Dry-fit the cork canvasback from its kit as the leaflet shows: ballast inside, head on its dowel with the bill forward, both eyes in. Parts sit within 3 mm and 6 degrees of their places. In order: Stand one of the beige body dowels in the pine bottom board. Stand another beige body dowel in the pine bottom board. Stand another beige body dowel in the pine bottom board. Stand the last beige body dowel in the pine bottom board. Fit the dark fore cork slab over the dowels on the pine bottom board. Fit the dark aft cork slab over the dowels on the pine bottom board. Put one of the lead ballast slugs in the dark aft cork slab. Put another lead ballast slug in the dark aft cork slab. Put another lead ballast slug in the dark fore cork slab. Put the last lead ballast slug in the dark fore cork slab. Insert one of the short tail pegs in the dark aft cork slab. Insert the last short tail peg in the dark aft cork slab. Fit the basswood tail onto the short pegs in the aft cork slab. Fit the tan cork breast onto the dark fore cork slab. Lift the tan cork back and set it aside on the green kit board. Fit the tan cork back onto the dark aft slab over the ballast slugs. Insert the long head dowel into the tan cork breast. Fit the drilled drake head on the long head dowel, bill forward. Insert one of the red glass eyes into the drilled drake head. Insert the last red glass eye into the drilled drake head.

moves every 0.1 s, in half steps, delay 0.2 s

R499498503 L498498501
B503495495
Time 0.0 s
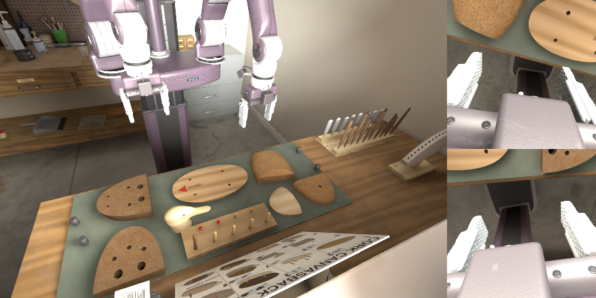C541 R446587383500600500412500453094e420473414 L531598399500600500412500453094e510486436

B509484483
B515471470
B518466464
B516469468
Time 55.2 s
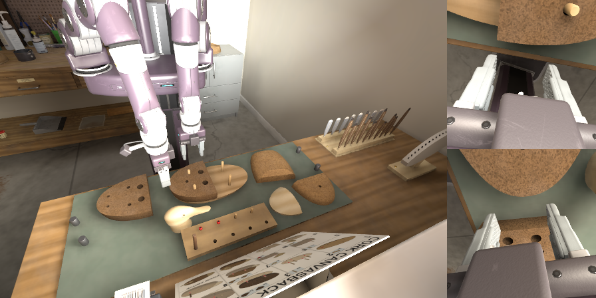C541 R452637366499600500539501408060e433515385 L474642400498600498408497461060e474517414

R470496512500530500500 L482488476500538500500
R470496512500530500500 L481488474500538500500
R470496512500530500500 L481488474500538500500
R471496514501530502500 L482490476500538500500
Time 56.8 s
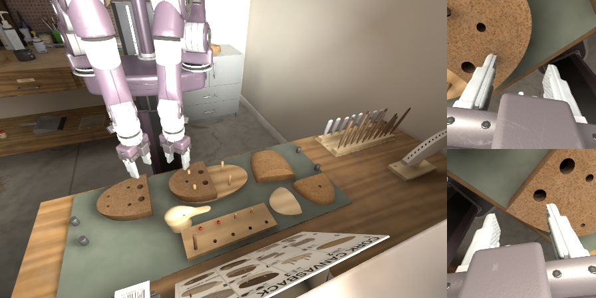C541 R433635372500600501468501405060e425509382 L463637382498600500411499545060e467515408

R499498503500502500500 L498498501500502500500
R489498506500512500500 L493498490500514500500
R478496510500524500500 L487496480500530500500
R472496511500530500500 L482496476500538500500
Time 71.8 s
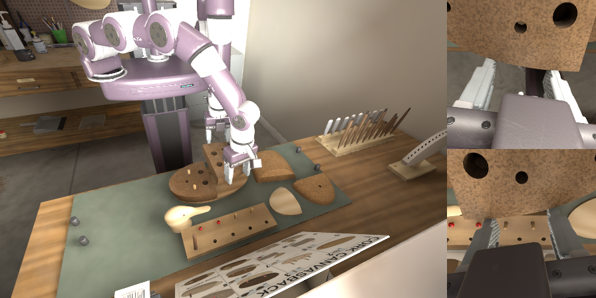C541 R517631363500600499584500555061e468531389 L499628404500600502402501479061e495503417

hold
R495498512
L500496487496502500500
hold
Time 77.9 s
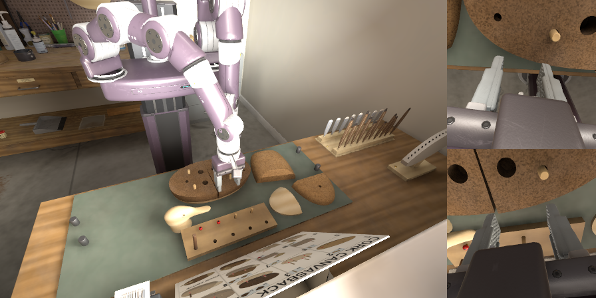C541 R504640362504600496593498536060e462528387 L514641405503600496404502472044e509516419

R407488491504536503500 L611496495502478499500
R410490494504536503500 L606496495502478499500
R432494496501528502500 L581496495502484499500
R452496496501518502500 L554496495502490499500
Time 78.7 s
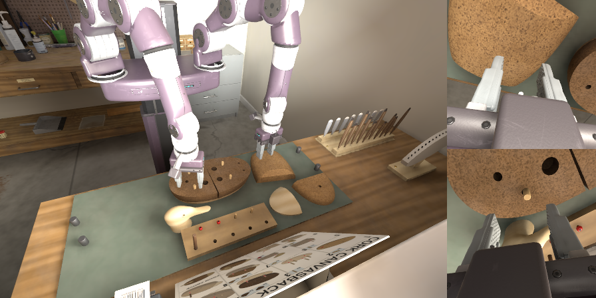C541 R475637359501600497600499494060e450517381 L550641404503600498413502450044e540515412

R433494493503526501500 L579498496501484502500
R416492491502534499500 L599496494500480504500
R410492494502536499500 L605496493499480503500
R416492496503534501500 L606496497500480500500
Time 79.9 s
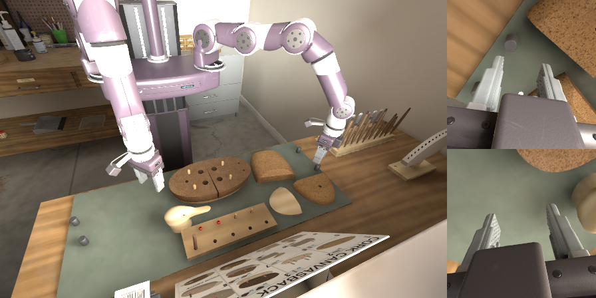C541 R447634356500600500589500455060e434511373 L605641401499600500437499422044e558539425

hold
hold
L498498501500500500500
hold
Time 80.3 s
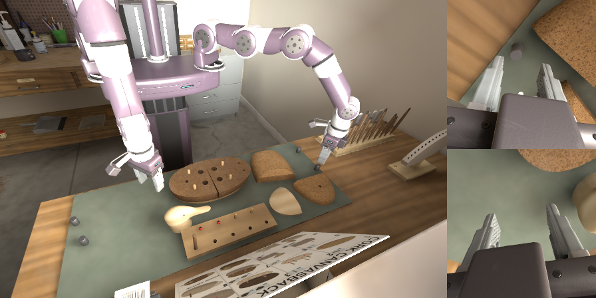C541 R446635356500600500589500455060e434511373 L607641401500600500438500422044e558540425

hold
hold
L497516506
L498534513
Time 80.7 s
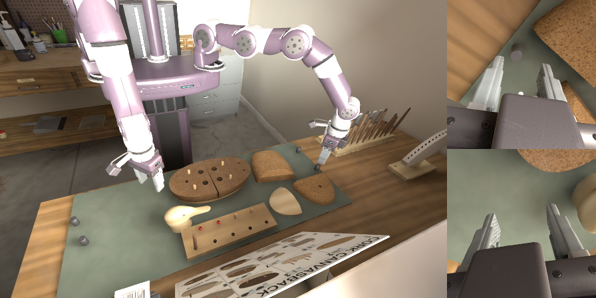C541 R446635356500600500589500455060e434511373 L607641401500600500438500422044e558540425

L499544514
L499542510
L497536506
L496526502
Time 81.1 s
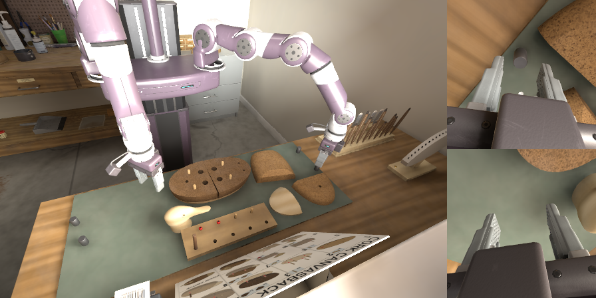C541 R446635356500600500589500455060e434511373 L607650404500600500438500422044e559547426

L496512502
hold
hold
L498498501500500500460
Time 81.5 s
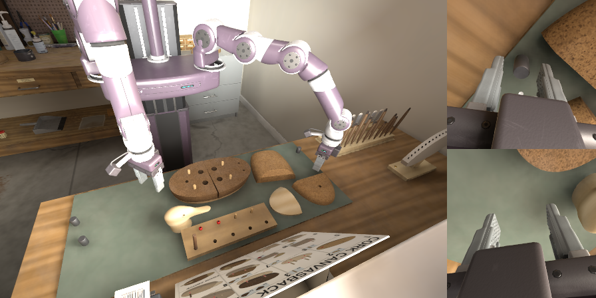C541 R446635356500600500589500455060e434511373 L607653404500600500438500422044e559551426

L498498501500500500460
L496496502500500500464
hold
hold
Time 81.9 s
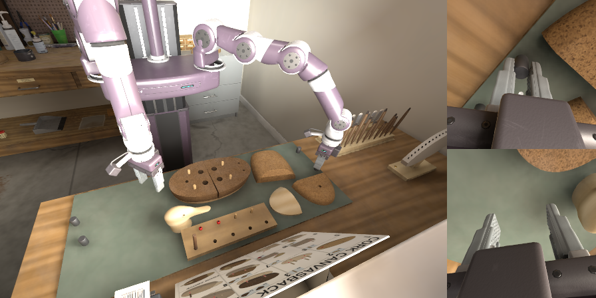C541 R446635356500600500589500455060e434511373 L607654404500600500438500422019e559551426

hold
hold
L497496499
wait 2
L498494501
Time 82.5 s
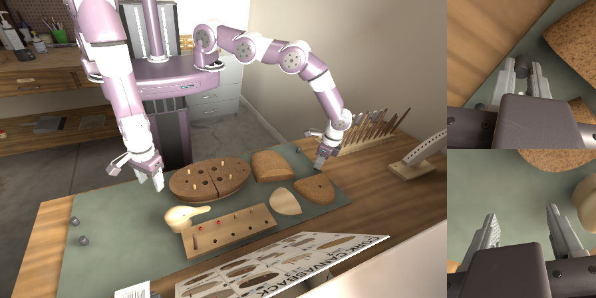C541 R446635356500600500589500455060e434511373 L607653404500600500438500422019e559551426

hold
hold
L487478500499502498500
L470460498499508498500
L439456492500520500500
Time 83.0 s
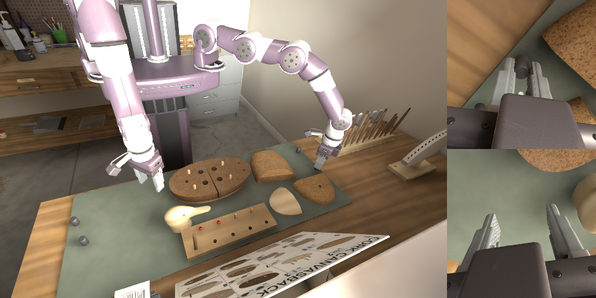C541 R446635356500600500589500455060e434511373 L607653404500600500438500422019e559551426

L409462488501530502500
L392462486501536502500
L388464486501536502500
L388466486501538502500
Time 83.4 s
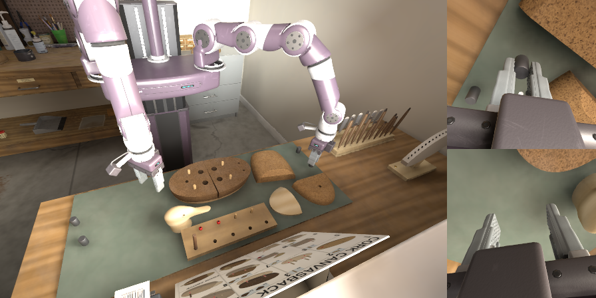C541 R446635356500600500589500455060e434511373 L593645401501600500426501433019e554530421

L388470486501538502500
L385476485499538503500
L385480485499538503500
L385484485501538502500
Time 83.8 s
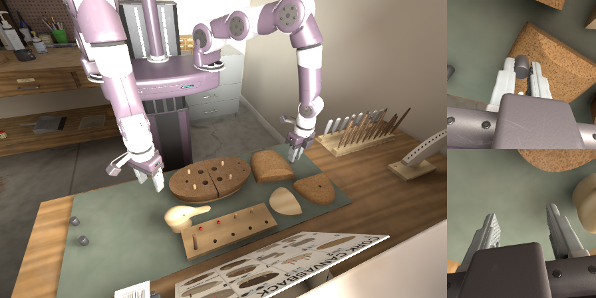C541 R446635356500600500589500455060e434511373 L570638398502600500410501456019e544517414

L385486485501538502500
L385486485501540502500
L385486485501540502500
L385486485501538502500
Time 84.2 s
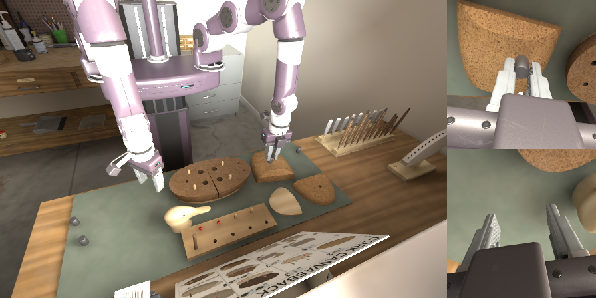C541 R446635355500600500589500455060e434511373 L546635394501600500402501483019e531510406

L385486485501538502500
L384488488500538500500
L384492488500538500500
L385498490500538500500
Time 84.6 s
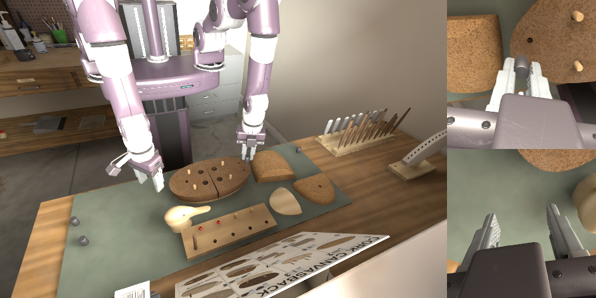C541 R446635355500600500589500455060e434511373 L522633390500600500401500511019e514506399

L394506494500536500500
R498498501 L424520498500524500500
L458528502499514498500
L482522505
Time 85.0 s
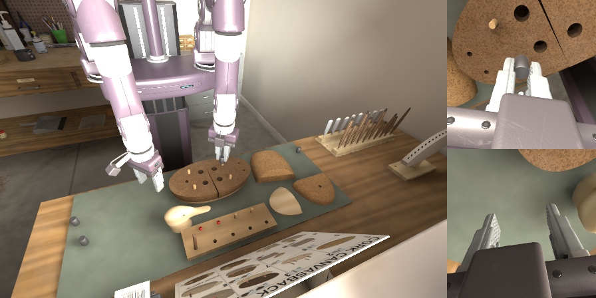C541 R446635355500600500589500455060e434511373 L499632386500600500407500536019e496507395

Le491512521
L499500503
Le496504527
L498498501500500500500e496504527
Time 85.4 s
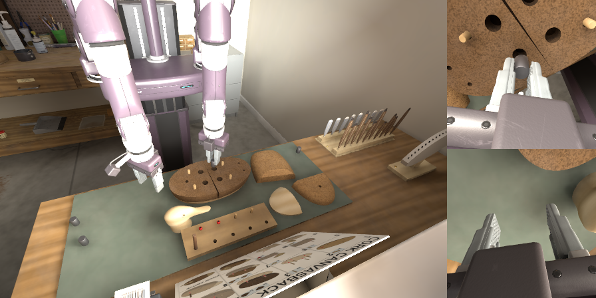C541 R446635355500600500589500455060e434511373 L496636386500600500408500540019e494510393

Le496504527
Le497504524
Le498504522
hold
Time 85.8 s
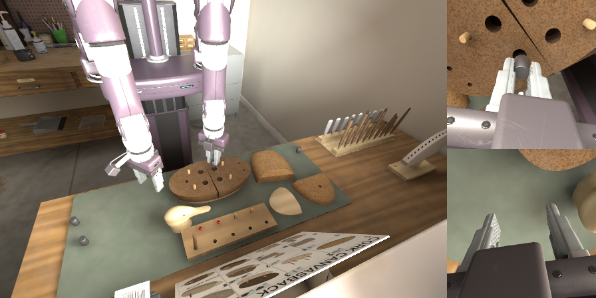C541 R446635355500600500589500455060e434511373 L496636386500600500408501540019e494510393

hold
L502508504
L504518503
L504520503
L501516502
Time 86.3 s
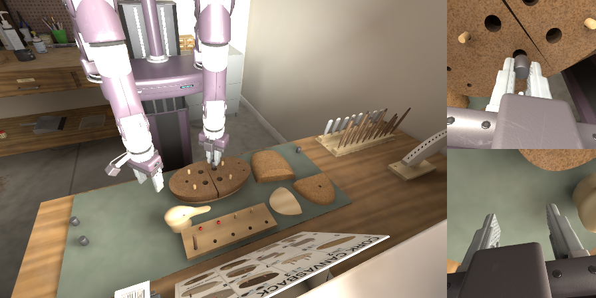C541 R446634355500600500589500455060e434511373 L496638386500600500408500540019e494512393

L501516502
L499516503
L499518503
L499520503
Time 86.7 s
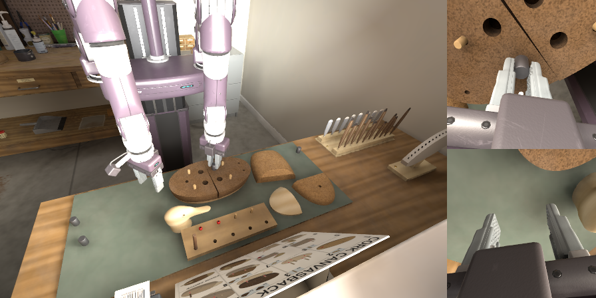C541 R446635355500600500589500455060e434511373 L497642386500600500408500540019e495516391

hold
L499502503
hold
hold
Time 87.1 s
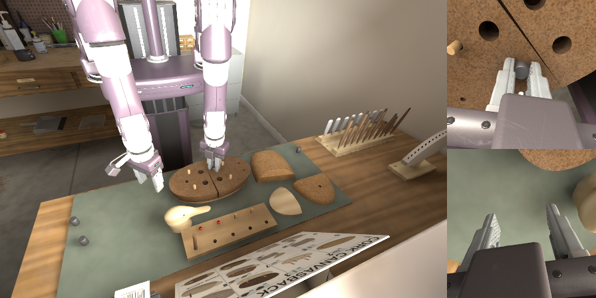C541 R446635355500600500589500455060e434511373 L497645386500600500408500540019e495518390

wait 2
L501498502
L501500502
L501500502
hold
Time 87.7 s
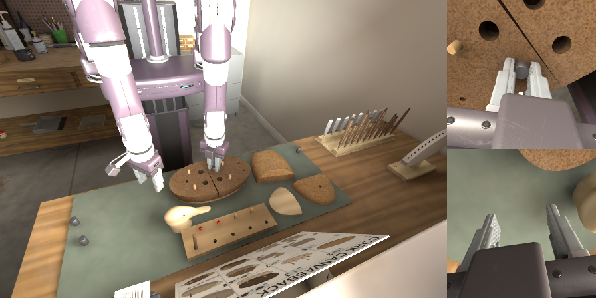C541 R446635355500600500589500455060e434511373 L497645386500600500408500540019e495519390

hold
L501498502500500500514
hold
hold
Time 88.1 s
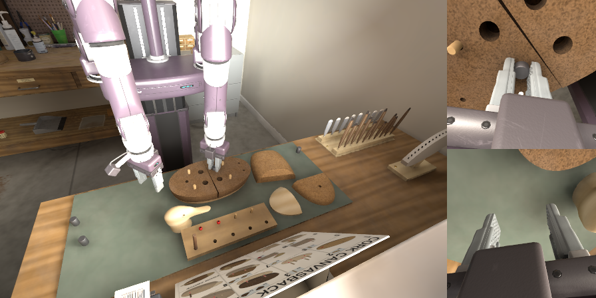C541 R446635355500600500589500455060e434511373 L497645386500600500408500540023e495519390

hold
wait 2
L507470505500498500500
L522446511500494500500
L549456523500482500500
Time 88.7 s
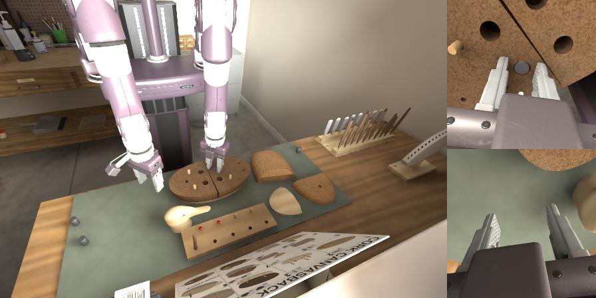C541 R446635355500600500589500455060e434511373 L497645387500600500408500540033e496517391

L575482534500472500511
L589496538500466500500
L593500541500464500500
L591502542500462500500
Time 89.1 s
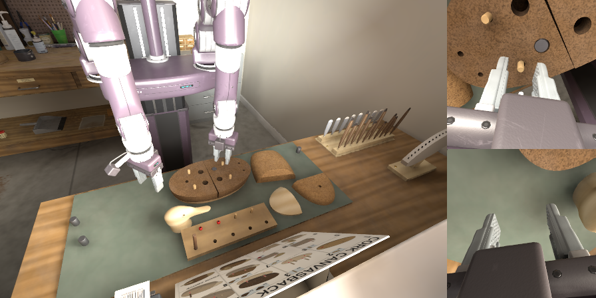C541 R446634355500600500589500455060e434511373 L509638392500600500403500526044e509511397

L592502543501462497500
L596502543501462497500
L596502543500462500500
L594504543500462500500
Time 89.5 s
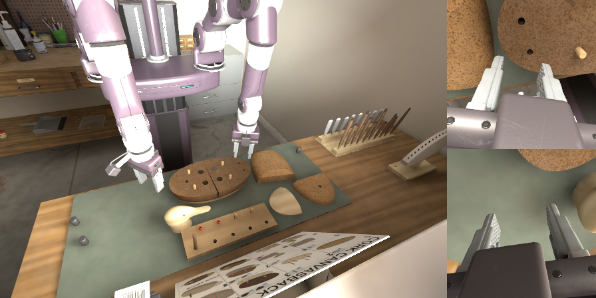C541 R446635355500600500589500455060e434511373 L529638400500600500400500499044e528512406

L594504543499462498500
L596504543499462498500
L595504544500462500500
L599502544502462499500
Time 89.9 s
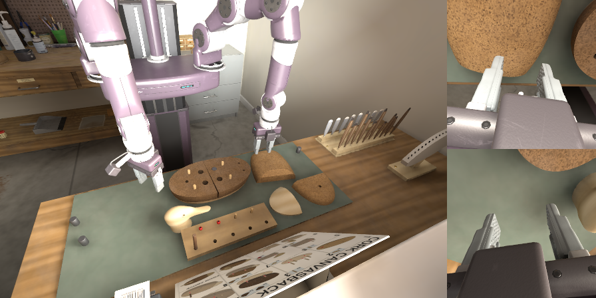C541 R446634355500600500589500455060e434511373 L550639409500600500404500472044e542513418

L599502544501462497500
L597502545501462497500
L596502543501462497500
L595502542501462497500
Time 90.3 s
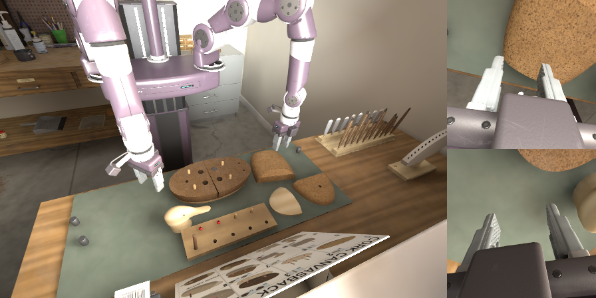C541 R446634355500600500589500455060e434511373 L571640418500600500415499447044e552517429

L590500540502466499500
L573500533502472499500
L555500525501478497500
L530498513
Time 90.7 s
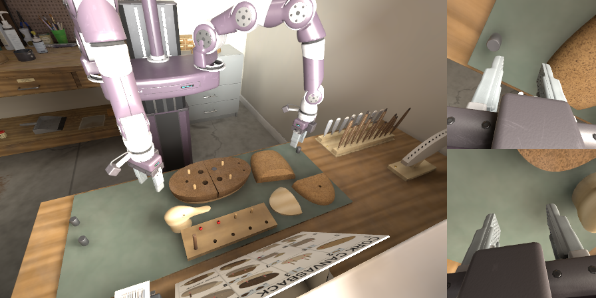C541 R446634355500600500589500455060e434511373 L590641427499600500432499427044e559523438

L507498505499496498500
hold
hold
hold
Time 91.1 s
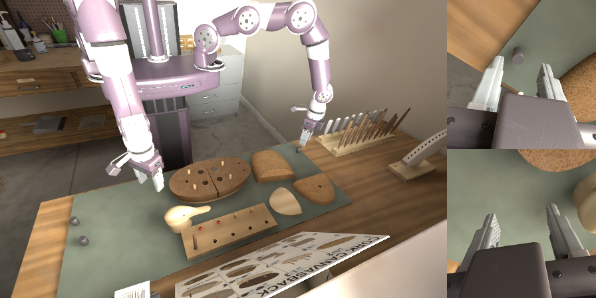C541 R446634355500600500589500455060e434511373 L596641429500600500438500422044e560525439

hold
hold
L497496499
hold
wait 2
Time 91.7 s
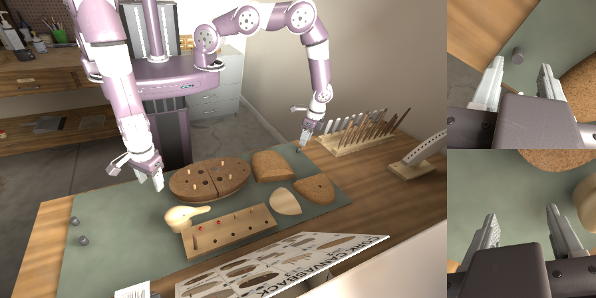C541 R446634355500600500589500455060e434511373 L596641429500600500438500422044e560524439

L495518507
L491536512
L490544515
L491542512
L495536507502500499500
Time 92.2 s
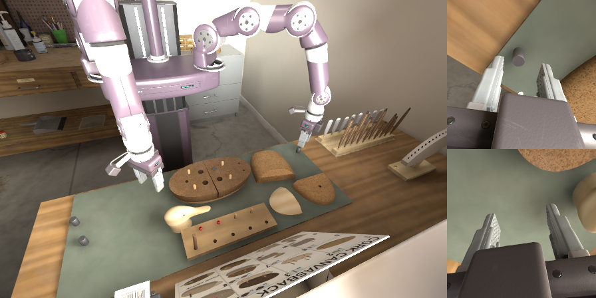C541 R446634355500600500589500455060e434511373 L595646430500600500437500422044e561529440

L497526504
L496514502500500500500
hold
hold
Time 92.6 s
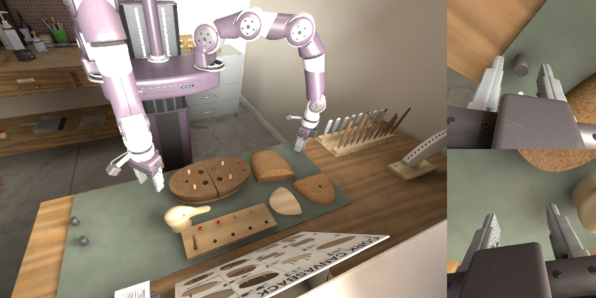C541 R446634355500600500589500455060e434511373 L594654432500600501437500422044e562535440

L498496501500500500460
L498496501500500500460
L498498501500500500467
hold
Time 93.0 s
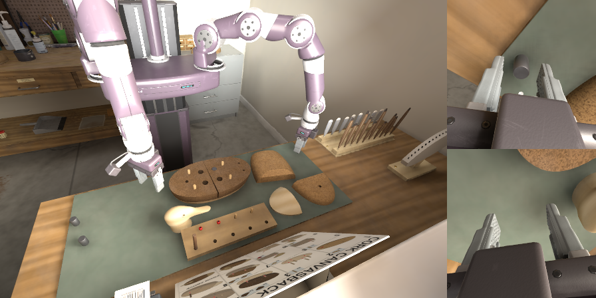C541 R446634355500600500589500455060e434511373 L594654432500600500438500422020e562535440

hold
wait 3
L488480495
L474462487499498498500
L450456470499496498500
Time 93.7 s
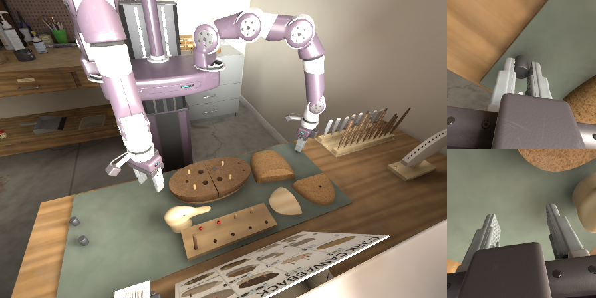C541 R446635355500600500589500455060e434511373 L593653431500600500438500422019e562534439

L423460455500494500500
L412462447501494502500
L409464445501494502500
L407470446499492503500
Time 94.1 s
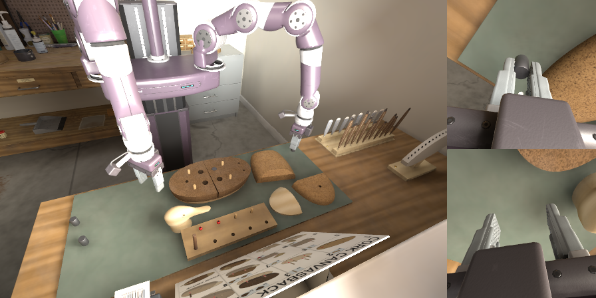C541 R446634355500600500589500455060e434511373 L580644422501600500441501420019e555522432

L406474444498492501500
L406478444498492501500
L403480443499492503500
L402484442499492503500
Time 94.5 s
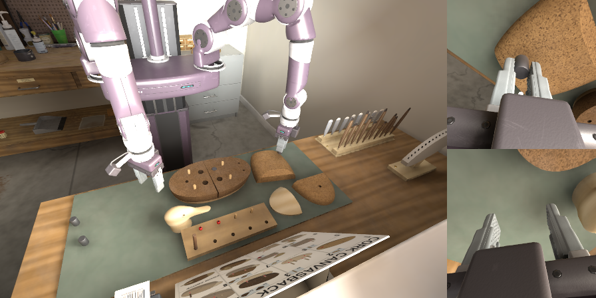C541 R446634355500600500589500455060e434511373 L561639410501600500445501416019e544515420

L403486443500494500500
L405486442500494500500
L403486443498492501500
L403486443498492501500
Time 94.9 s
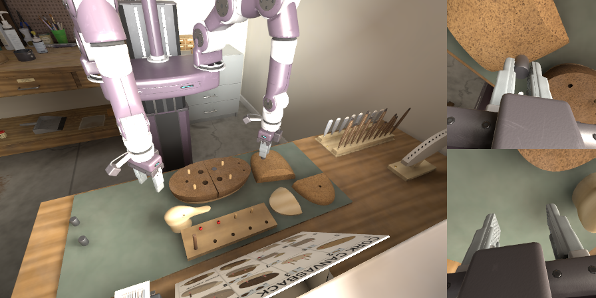C541 R446635355500600500589500455060e434511373 L541636397501600501450501414019e530511408

L403486443500492500500
L402486442500492500500
L402488442498492501500
L406494444499494503500
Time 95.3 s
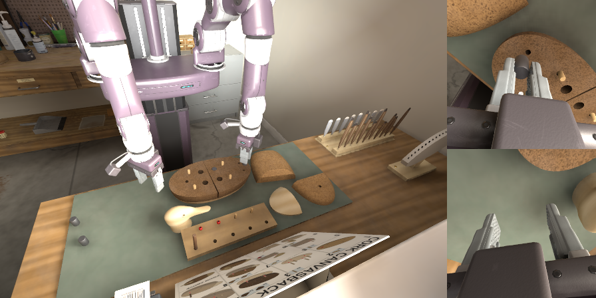C541 R446634355500600500589500455060e434511373 L521633385501600501455501411019e512509400

L413500449499494503500
L439514463498494501500
L465524478
L485518492
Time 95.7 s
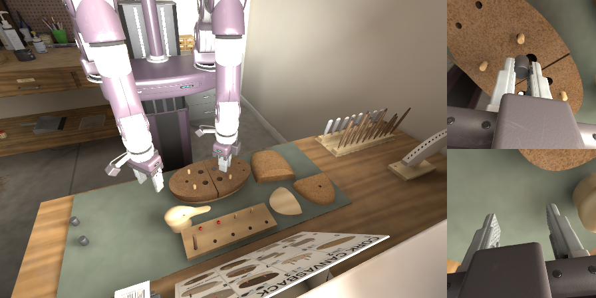C541 R446635355500600500589500455060e434511373 L504634374501600500459501409019e498510395

hold
hold
hold
hold
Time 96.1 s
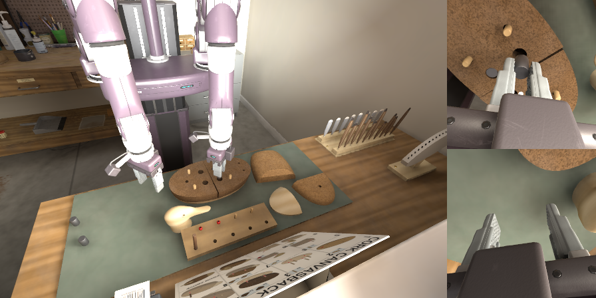C541 R446635355500600500589500455060e434511373 L502636373501600500460500408019e497513393

hold
L501500502
hold
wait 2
L500506504
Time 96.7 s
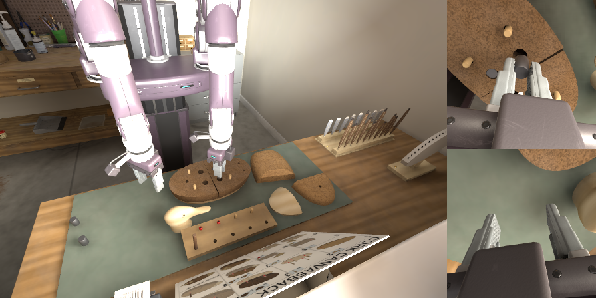C541 R446635355500600500589500455060e434511373 L502637373501600500460500408019e497513393

L501516506
L500518504
L499514503
L498514501
L498516501
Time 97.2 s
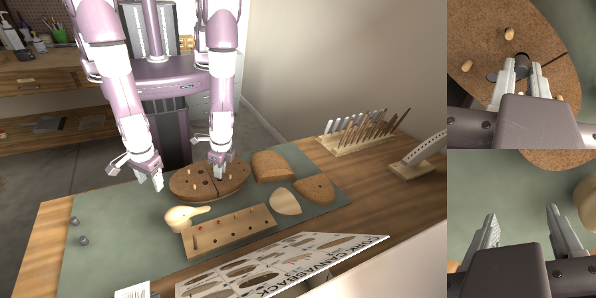C541 R446635355500600500589500455060e434511373 L502640374501600500460500408019e498516392

L499518503
L499518503
hold
L499502503
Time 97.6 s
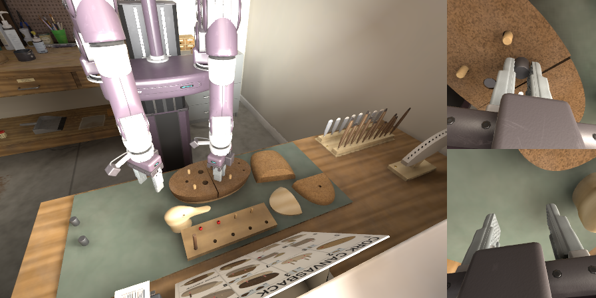C541 R446634355500600500589500455060e434511373 L502644374501600500460500409019e498519391

hold
hold
L501498502500500500514
hold
hold
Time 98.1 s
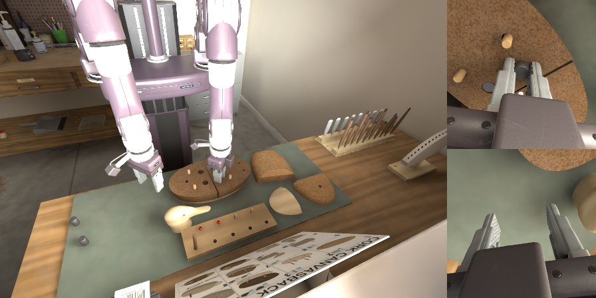C541 R446634355500600500589500455060e434511373 L502645374501600500460500408030e498520390

hold
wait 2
R473504480500512500484 L514474508
R446508459500526500500 L532452517
R428508443500532500500 L556456529
